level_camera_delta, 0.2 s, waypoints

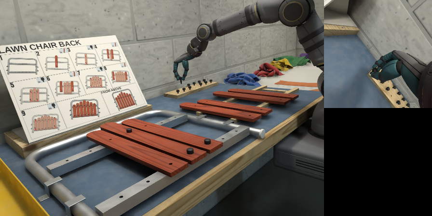R 64 187 1107, -9 99 7, -80 -11 59, 8, tips 13 30 104, 20 50 105, 6 50 105. Base. Camera 289, -3 27 96, 100 10 0

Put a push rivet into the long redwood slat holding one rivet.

R490500426499491500492t501509497i499495499m500495498 B500500500
